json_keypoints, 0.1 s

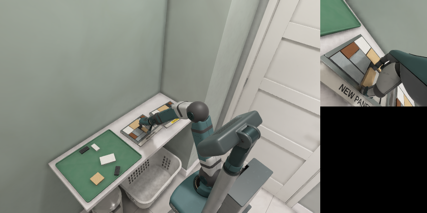R 606 -5 38, 8 -15 -99, 98 18 5, 35, tips 15 11 124, 15 79 126, 7 44 67. Base. Camera -173 604 1109, 55 -52 -65, -64 -76 7
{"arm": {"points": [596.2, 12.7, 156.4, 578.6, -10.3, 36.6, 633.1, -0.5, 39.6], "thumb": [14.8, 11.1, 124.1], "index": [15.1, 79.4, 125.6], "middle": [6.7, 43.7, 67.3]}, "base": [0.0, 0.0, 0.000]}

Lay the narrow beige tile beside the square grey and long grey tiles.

{"arm": {"points": [596.4, 12.0, 155.4, 585.9, -8.6, 35.9, 625.7, -1.8, 38.1], "thumb": [14.7, 15.9, 123.8], "index": [15.4, 75.0, 125.4], "middle": [6.7, 43.7, 68.1]}, "base": [-0.1, 0.0, 0.000]}
